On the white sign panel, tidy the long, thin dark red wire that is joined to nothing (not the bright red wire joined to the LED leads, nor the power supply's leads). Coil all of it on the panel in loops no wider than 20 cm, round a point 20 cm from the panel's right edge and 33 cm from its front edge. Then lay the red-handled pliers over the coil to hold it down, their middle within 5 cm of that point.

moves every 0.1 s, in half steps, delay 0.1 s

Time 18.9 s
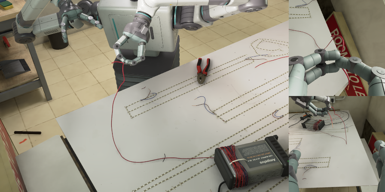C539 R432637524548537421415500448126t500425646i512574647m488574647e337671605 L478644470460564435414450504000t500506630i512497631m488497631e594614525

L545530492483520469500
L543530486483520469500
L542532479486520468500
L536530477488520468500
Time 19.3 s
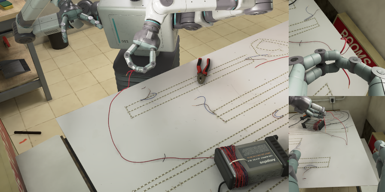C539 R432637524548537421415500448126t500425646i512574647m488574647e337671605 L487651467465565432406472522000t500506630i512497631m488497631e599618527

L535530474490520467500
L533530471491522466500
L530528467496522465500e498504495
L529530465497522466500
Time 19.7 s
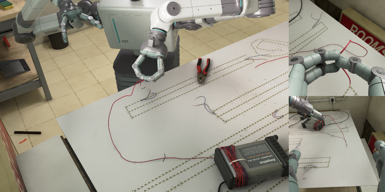C539 R432637524548537421415500448126t500425646i512574647m488574647e337671605 L493657461470568433407493535000t500506630i512497631m488497631e601621527

L523528462499522467500
L521532461501524468500
L517530462501526468500
L515530461503526469500
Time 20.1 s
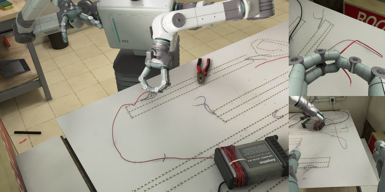C539 R432637524548537421415500448126t500425646i512574647m488574647e337671605 L498665452476575438416516552000t500506630i512497631m488497631e599622524

L509530460505528469500
L504530462506528472500
L498532464506530472500
L494530464507530475500
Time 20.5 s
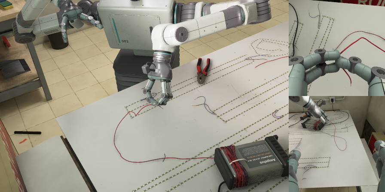C539 R432637524548537421415500448126t500425646i512574647m488574647e337671605 L499671445481581445431528566000t500506630i512497631m488497631e595623520

L490532467507532475500e458502471
L487530470508532477500
L483528475507534479500
L480528476507534479500
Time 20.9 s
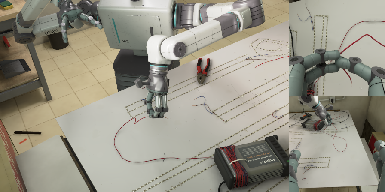C539 R432637524548537421415500448126t500425646i512574647m488574647e337671605 L497678438484587454453534581000t500506630i512497631m488497631e588623515

L478530480509536480500
L476532481508536482500
L474532484510534483500
L472532485510534483500
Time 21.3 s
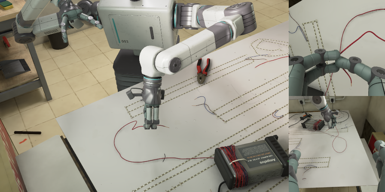C539 R432637524548537421414500448126t500425646i512574647m488574647e337671605 L491686434487593465484533593000t500506630i512497631m488497631e577627508

L470534489512534483500
L470538493514534484500
L470540498515532487500
L473542501515530487500
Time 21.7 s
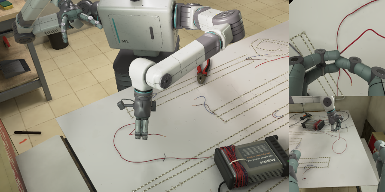C539 R432637524548537421414500448126t500425646i512574647m488574647e337671605 L486693432490596476507525597000t500506630i512497631m488497631e568630504

L476544505514528489500
L478544506516526489500
L482548507517526490500
L483548508515524491500
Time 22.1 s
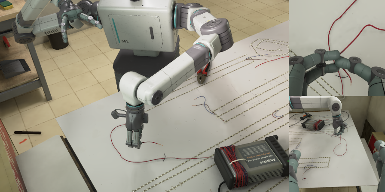C539 R432637524548537421414500448126t500425646i512574647m488574647e337671605 L481703432495599488528513595000t500506630i512497631m488497631e558636500

L490550509512522492500
L495550507511520494500e458530492
L498536504506514496500
hold
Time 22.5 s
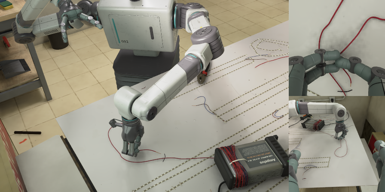C539 R431637524548537421415500448126t500425646i512574647m488574647e337671605 L478714434499600498543502590000t500506630i512497631m488497631e550643498

L501498503500500500500
L503496503
hold
Lt500498498i500502498m500502499
Lt500503499i500496499m500496500
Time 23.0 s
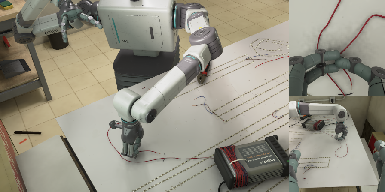C539 R431637524548537421415500448126t500425646i512574647m488574647e337671605 L478714434499600499543502590000t500506630i512497631m488497631e548643498

Lt500509500i500489500m500489500
Lt500511501i500488500m500487500
Lt500508500
Lt500504500i500495500
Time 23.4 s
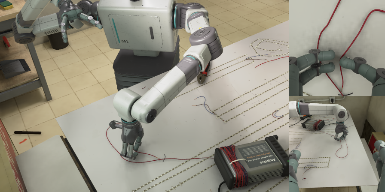C539 R431637524548537421415500448126t500425646i512574647m488574647e337671605 L478714434499600499543502590012t500516630i512486630m488487630e548643498

hold
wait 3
L502486501
L502470501
L503450503500490500500
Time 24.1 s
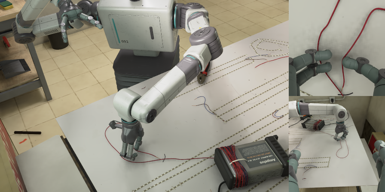C539 R431637524548537421415500448126t500425646i512574647m488574647e337671605 L478714434499600499543502590016t500517630i512484630m488484631e548643498

L508440508499468502500
L509442509498448504500
L511460509498436504500
L513474510498428504500
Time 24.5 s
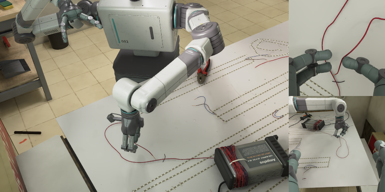C539 R431637524548537421415500448126t500425646i512574647m488574647e337671605 L479704435498600498525503597016t500517630i512484630m488484631e550638499

L513482510498426504500
L511480509498426505500
L511478509497426507500e515480506
L511480509497426507500
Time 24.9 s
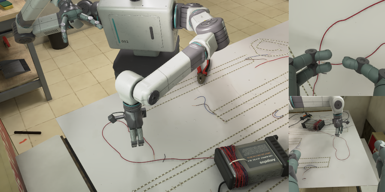C539 R431637524548537421415500448126t500425646i512574647m488574647e337671605 L481699436497600495474504596016t500517630i512484630m488484631e555635500

L513480510497426507500
L511484509498428510500
L511482509498426510500
L513482510498426510500
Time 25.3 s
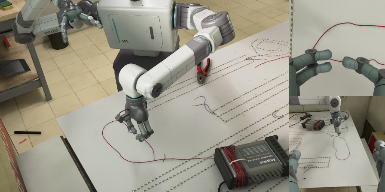C539 R432637524548537421415500448126t500425646i512574647m488574647e337671605 L483696438495599490425503566016t500517630i512484630m488484631e560630502

L510482511498426510500
L510484511499428513500e512482507
L511484509499426513500
L513484510499426513500
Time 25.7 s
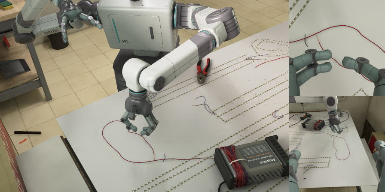C539 R432637524548537421415500448126t500425646i512574647m488574647e337671605 L485693439493599486402496520016t500517630i512484630m488484631e565625504

L510486511500426515500
L511486509500426515500
L511486509500428515500
L511486509502428516500e510482511
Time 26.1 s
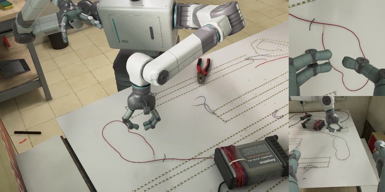C539 R432637524548537421415500448126t500425646i512574647m488574647e337671605 L486691441492598482404488475016t500517630i512484630m488484631e568623506

L511486509501428518500
L510488511501428518500
L512490512501428518500
L511490509503428519500
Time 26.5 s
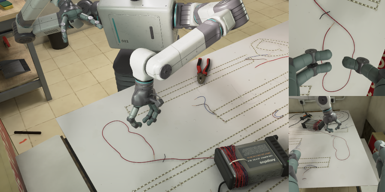C539 R432637524548537421415500448126t500425646i512574647m488574647e337671605 L488688443490597478435477427016t500517630i512484630m488484631e572619509

L511488509502428521500
L510490511502428521500
L511488509502430521500e514504504
L511490509504428521500
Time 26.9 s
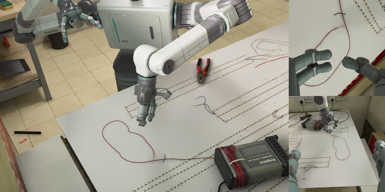C539 R432637524548537421415500448126t500425646i512574647m488574647e337671605 L490687444489596474482472406016t500517630i512484630m488484631e575617511

L511492509504430521500
L511490509503430523500
L512492512503430523500e518508504
L510494511502430525500
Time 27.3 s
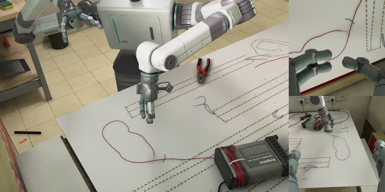C539 R432637524548537421415500448126t500425646i512574647m488574647e337671605 L492685446488595470534475409016t500517630i512484630m488484631e579617513

L510494511504430526500
L511494509504430526500
L511494509504430526500e512506503
L511494509505430528500e514510502
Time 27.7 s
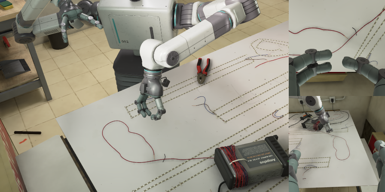C539 R432637524548537421415500448126t500425646i512574647m488574647e337671605 L494685447487593467571485432016t500517630i512484630m488484631e582617515

L510496511505432528500e516510503
L509494510505434528500e511502505
L510498511506436527500e508498506
L509498509503446523500
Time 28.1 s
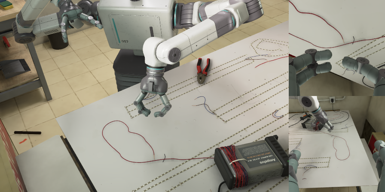C539 R432637524548537421415500448126t500425646i512574647m488574647e337671605 L496684449486592463596504473016t500517630i512484630m488484630e586618516

L507496505501460518500
L505496504501476512500
hold
hold
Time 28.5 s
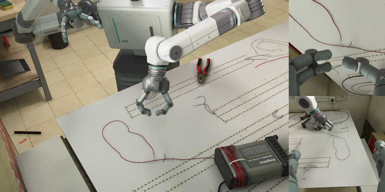C539 R432637524548537421415500448126t500425646i512574647m488574647e337671605 L497684450485591460599517503016t500517630i512484630m488484631e587617518

hold
L501506498504496500500
L499518493510492498500
L497536488517488497500
